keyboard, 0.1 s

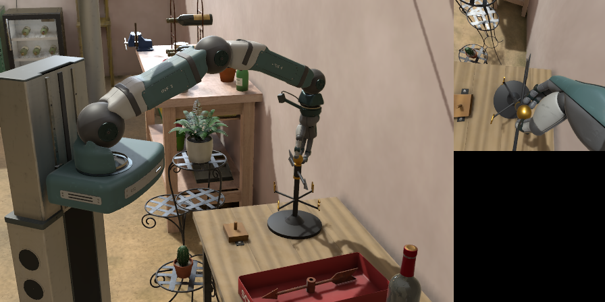R 226 658 1566, -28 80 -53, 37 61 71, 33, tips 15 22 125, 24 71 126, 6 71 125. Base. Camera 897, 0 38 93, 100 0 0

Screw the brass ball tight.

> a1 q12
